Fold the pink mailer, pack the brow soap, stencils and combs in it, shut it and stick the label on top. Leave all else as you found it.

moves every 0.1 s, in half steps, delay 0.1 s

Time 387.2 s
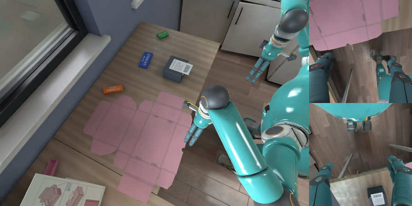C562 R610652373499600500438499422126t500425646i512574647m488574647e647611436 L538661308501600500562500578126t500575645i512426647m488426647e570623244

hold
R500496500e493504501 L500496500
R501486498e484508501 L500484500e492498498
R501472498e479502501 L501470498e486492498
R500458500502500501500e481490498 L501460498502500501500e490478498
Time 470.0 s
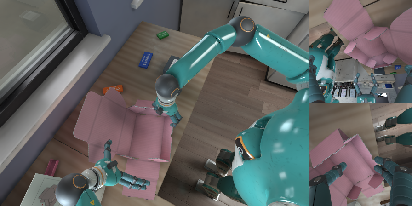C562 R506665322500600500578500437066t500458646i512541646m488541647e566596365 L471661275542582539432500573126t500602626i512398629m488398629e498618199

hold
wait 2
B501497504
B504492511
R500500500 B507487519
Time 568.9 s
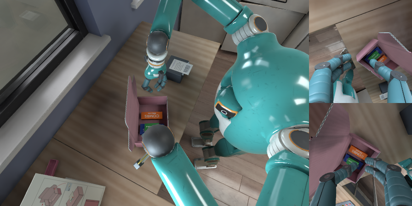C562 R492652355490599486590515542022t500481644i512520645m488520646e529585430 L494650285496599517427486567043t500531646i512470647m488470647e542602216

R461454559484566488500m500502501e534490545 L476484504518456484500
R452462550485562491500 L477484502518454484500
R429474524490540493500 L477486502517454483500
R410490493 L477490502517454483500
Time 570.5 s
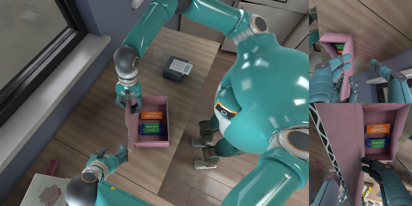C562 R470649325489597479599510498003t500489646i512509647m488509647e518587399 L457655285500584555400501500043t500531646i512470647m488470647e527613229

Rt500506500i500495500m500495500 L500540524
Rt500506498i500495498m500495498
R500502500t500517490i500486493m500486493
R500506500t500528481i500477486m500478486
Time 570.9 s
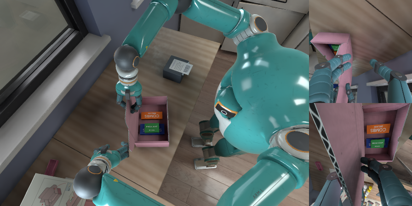C562 R470649325489597479599510498000t500491646i512507647m488506647e518587399 L457660288500584555400500500043t500531646i512470647m488470647e527616229

Rt500530478i500475485m500476485
Rt500531479m500476486
Rt500530480
hold
L504500500
R500508500 L526500492504500500500
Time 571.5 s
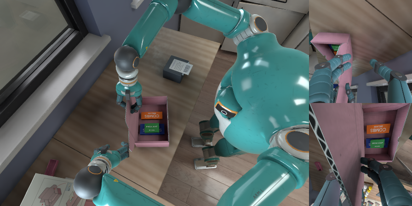C562 R470649325490597479599510498000t500492645i512506646m488506646e518588399 L457660288500584555400500500043t500531646i512470647m488470647e527616229

R500514500 L550502488509500500500
L561502493511500501500
R497514501 L560502508513500500500m500496501
L552502526513500500500
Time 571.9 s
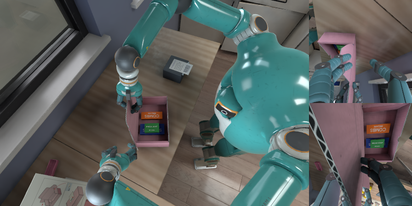C562 R471649325489597479599511498000t500492645i512506646m488506646e518588399 L468660287500580560400500499042t500531646i512470647m488473646e536617218

L541502544513500500500m500495501e523500480
L529502556513502500500
L519500559515502501500t500495500i500504500m500502501
L507500552515500501500t500494500i500505500m500504501
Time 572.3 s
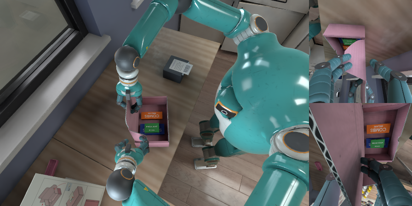C562 R470649325489597479599511498000t500492645i512506646m488506646e518588399 L475660295500575567400500499042t500531646i512470647m488473646e539617216

L496498542513500501500i500505500m500505500
L494498541513500500500t500499499i500505500m500507499
L493500539513500500500i500505500m500507499
L494500537513500500500t500499499i500505500m500501500
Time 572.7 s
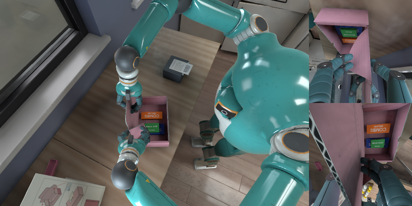C562 R470649325489597479599511498000t500492645i512506646m488505646e518588399 L476660306500567575400500499036t500529646i512476647m488477647e536622218

L491500533511500501500i500505500
L492500523506500501500i500505500
L491500509i500505500
L490500502i500505500
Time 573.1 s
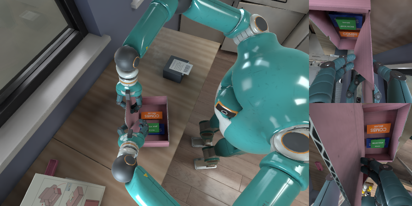C562 R470649325489597479599511498000t500492645i512506646m488505646e518588399 L475660312500562579400500500032t500528645i512482647m488476647e534624220

L490500502i500505500
L492500503i500501500
L492500503t500487497i500510496m500511497
Lt500475491i500519492m500520493
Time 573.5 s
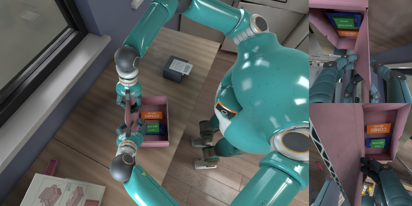C562 R470649325489597479599511498000t500492645i512506646m488505646e518588399 L474660312500562579400500500031t500528645i512484647m488476647e533624221

L496500500t500468485i500525487m500526489
Lt500479490i500518491m500517493
Lt500478489i500517493m500513496
Lt500477489i500517493m500513496
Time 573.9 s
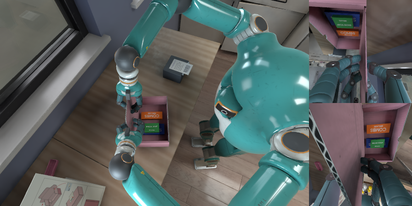C562 R471649325489597479599511498000t500492645i512506646m488506646e518588399 L473660313499562579400500499003t500514642i512495644m488493643e533624222

Lt500476488i500518492m500513495
Lt500475487i500519491m500515493
hold
Li500520490
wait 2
L496500498501504498500t500486494i500510496m500508497
L495498497501506498500t500499500i500501500m500500501
L495498491t500502500i500499500m500499500
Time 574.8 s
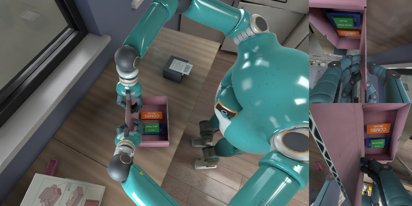C562 R470649325489597479599511498000t500492645i512506646m488505646e518588399 L473660312502562579400501502005t500515643i512494645m488493644e532625222

L499498484t500503500i500498500m500498500
L502496463t500503499i500497499m500497499
R500512500t500524486i500481491m500482491 L503494446t500499499i500501499m500501499
R500506500t500508496i500493497m500494497 L502490435t500505500i500491500m500494500
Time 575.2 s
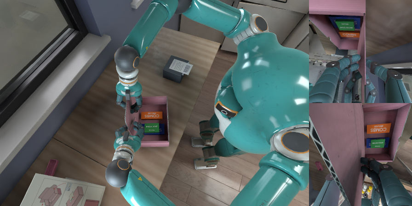C562 R470649325489597479599511498000t500492645i512506646m488505646e518588399 L473659307502561579400501502011t500518643i512492645m488489644e534624221

R500500500t500499500i500501500m500501500 L499484436497500501500t500507502i500488502m500491502
R500498500t500498500i500502500m500502500 L496474447486500502500t500509502m500488502
Rt500497500i500503500m500503500 L495466464469498505500t500503502i500492501m500492502
R500500500t500497500i500504500m500504500 L497464488448496507500t500499501m500497501
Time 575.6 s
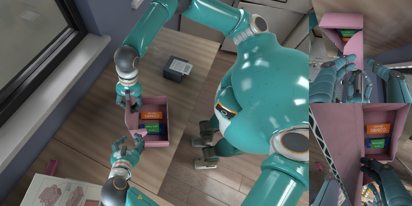C562 R470649325490597479599510498002t500489645i512508646m488508646e518587399 L472655294501567574400499502028t500525645i512481646m488480645e538621216

R498500508t500487500i500513500m500513500 L497466505437494508500m500499501
R498494547500502500500t500480500i500521500m500521500 L498468514431494510500
R498488590t500484500 L499474522434494509500
R499484610500504500500 L498486546453496507500
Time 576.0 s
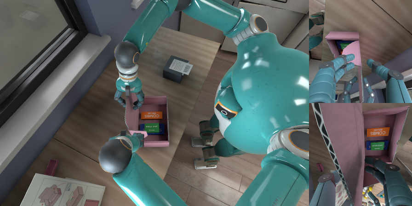C562 R470647334489597479599511497036t500472645i512525646m488525646e520586408 L471647295492595531400492500028t500523645i512479646m488478646e531602227

R500484613t500497500i500505500m500505500 L500502571476498504500t500496500i500503500m500504500e461472564
R499482610 L500512586t500495500i500504500m500505500e464486563
R496484607496500498500 L500512595t500495500
R474488603483498494500 L500508599t500495500i500504500m500505500
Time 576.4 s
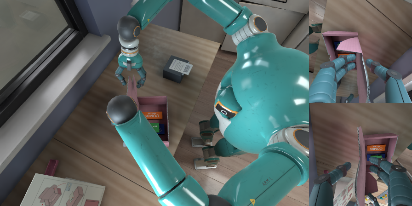C562 R470643358489597478599511496043t500469645i512529646m488529646e527585427 L471648312490597521401489500020t500519645i512482646m488482647e524598241

R448508593466496488500 L502514596t500495500i500504500m500505500
R429522577453496487500 L500512589t500495500i500504500m500505500
R429538553452496489500 L500510575t500495500i500504500m500505500
R455564506469496495500 L502508543t500495500i500504500m500505500
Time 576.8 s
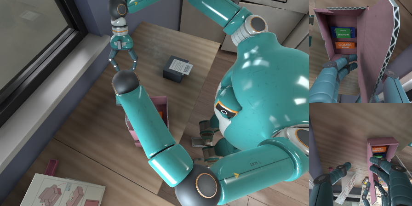C562 R459646374497588454600502497043t500469645i512529646m488529646e528595436 L472650329490597521401490500011t500514645i512485646m488486647e519599252

R483578466489498499500e478540485 L500502513t500495500i500504500m500505500
R497554463 Lt500495500i500504500m500505500
R501520485 Lt500495500i500504500m500505500
R501500498 Lt500499500i500504500m500505500
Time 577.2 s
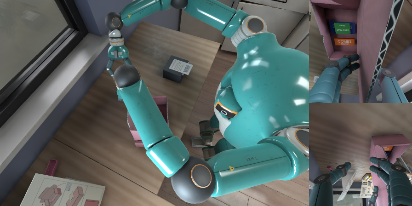C562 R455658369499584446600500498043t500469645i512529646m488529646e523606434 L472650332490597521401489500001t500509646i512490646m488491647e517599257

Lt500500499i500504500m500500499
L500504500t500498499i500501500m500502499
L499506497t500485493i500508496m500510495
L501510498t500474485i500516491m500520490
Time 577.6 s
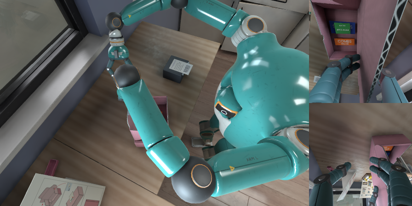C562 R456658369499584446600500498043t500469645i512529646m488529646e523605434 L472651333490597521401489500000t500509646i512492646m488492647e517599257

L500514500t500467478i500523486m500526485
L500514500t500469479i500523487
Li500522488m500525486
hold
hold
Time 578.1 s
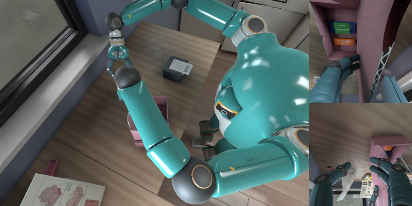C562 R456658369499584446600500498043t500469645i512529646m488529646e523605434 L472651333489597522401489500000t500507645i512493645m488493646e517600256

R524500511496498500500 L498514499
R551500517489496499500
R564500510487496499500 L500516500
R562500491487498499500m500502501
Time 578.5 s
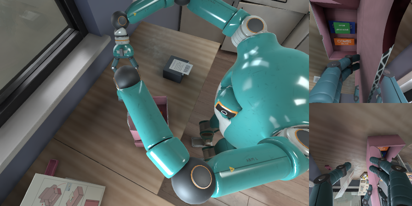C562 R464658371500581441600500500042t500469645i512529646m488527646e529606443 L472651333489597522401489500000t500507644i512493645m488493646e517600256

R554502470485500499500
R542504453485500499500m500504501
R528504445484502497500m500505501
R516506443479506492500
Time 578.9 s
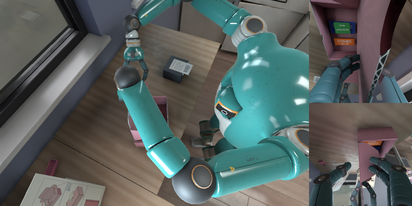C562 R474658363500574432600499499042t500469645i512529646m488526646e533607447 L472651333489597522401489500000t500507644i512493645m488493646e517600256

R501512452470516479500m500507501
R487520465461526466500m500506501
R483524479459532455500
R489522486467530447500
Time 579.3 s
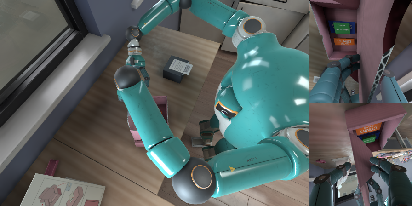C562 R473662354502554416596475486046t500469645i512529646m488534647e531618448 L472651333489597522401489500000t500507645i512493645m488493646e517600256

R493520488472528443500m500499500
R495518491474528442500m500497500
R496518494474528442500m500496500
R496518494477526445500m500495500e504528502
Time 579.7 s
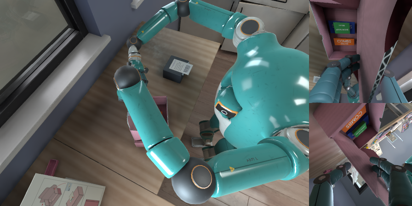C562 R473665352502534406571434478046t500469645i512529646m488535647e531627448 L472651333489597522401489500000t500507645i512493645m488493646e517600256

R495512496486516465500m500494499
Rm500493499
Rm500492499
Rm500492499
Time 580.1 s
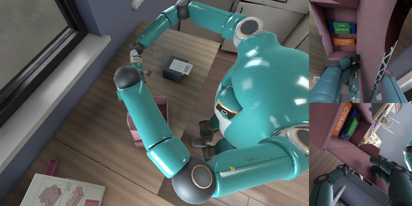C562 R472666351500527404559422478045t500469645i512529646m488534647e531629448 L472651333489597522401489500000t500507645i512493645m488493646e517600256

R497502501m500492499
hold
L500512500t500481489i500514493m500516493
Rm500493498 L500506500t500497498i500503499m500503499
L500500500t500501500i500499500m500499500
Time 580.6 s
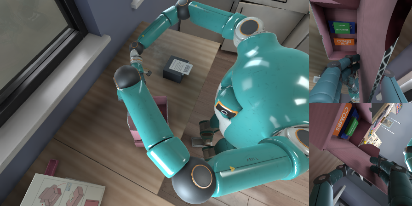C562 R472666351500527404559422478044t500469645i512529646m488530647e531629448 L472651333489597522401489500000t500508645i512493645m488494646e517600257

Lt500502500i500497500m500497500
Lt500502499i500496500m500496500
Lt500505499i500493500m500493500
L504484502496498503500t500515500i500485501m500485501
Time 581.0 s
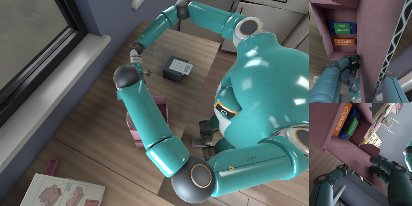C562 R472666351500528404559422478043t500469645i512529646m488528646e531629448 L472651333490597521401489500005t500512645i512490645m488491646e517600257

Rm500497500 L505442504487496514500t500526499i500477501m500478500
Rm500498500 L507402508480496524500t500532498i500476501m500476500
Rm500499500 L509392509477496525500t500519499
L498402508480496524500t500505500i500491500m500490500
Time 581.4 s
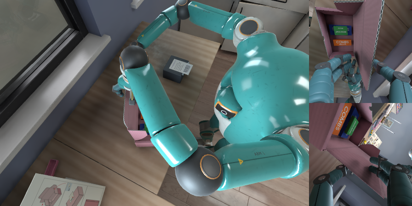C562 R472666351500528404559422478043t500468646i512529646m488527646e531629448 L473633334475597509403475500060t500543644i512465647m488466646e521587262

Rm500501500 L476426509485496524500t500497501
L453454511489498519500t500496501
Rt500501500 L438482515495498515500
Rm500501501 L439506518499500511500
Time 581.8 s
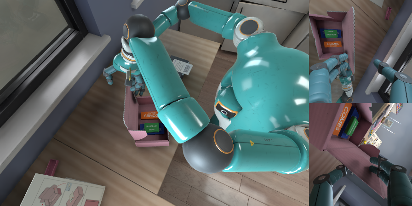C562 R472666351500527404559422478043t500468646i512529646m488528646e531629448 L464622336461592500408461500060t500539645i512462647m488462646e522581271

Rm500501501 L458530520500500500500
Rt500501500m500501501 L478546523500500491500
L493552525501500489500
Rm500501500 L499546522501500489500
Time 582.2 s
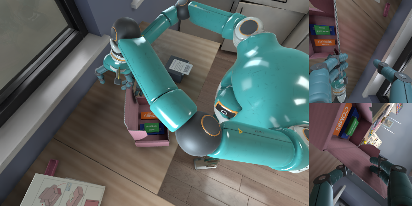C562 R472666351500528404559422478044t500469646i512529646m488530647e531629448 L458629341464593500407464500059t500539645i512463646m488463646e520587279

L500530513
hold
Li500497501m500497501
Li500496501m500496501
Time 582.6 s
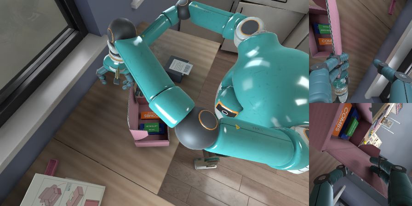C562 R472666351500528404559422478044t500469646i512529646m488531647e531629448 L458630341469595500405469501058t500539645i512464646m488464646e519588282

Rm500499500 L503526508501498503500
Rm500498500 L523524507499496497500i500496501m500495500
L539524507500494496500i500496501m500496500
L544524505
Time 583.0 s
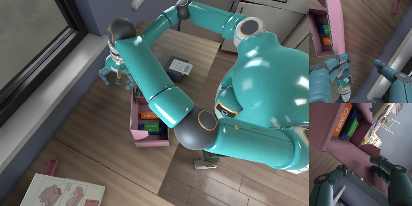C562 R473667351501528404559422478045t500469646i512529646m488533647e531630448 L463632342475597500403475500060t500539645i512461647m488462647e519588281

Rm500496499 L547520502501496507500m500497501
Rm500495499 L550520501499498511500
Rm500494499 L544528501500500509500e505490471
L535540501500500504500
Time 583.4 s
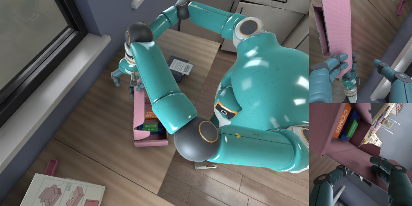C562 R473666351501528404560423478046t500468646i512529646m488533647e531629448 L472636342469595500405469498060t500539645i512462647m488462647e520586274

Rm500493498 L522548499
L513554500499500493500m500495500
Rt500502499m500494498 L507552499500500491500i500495500
Rt500503499m500494499 L503534499
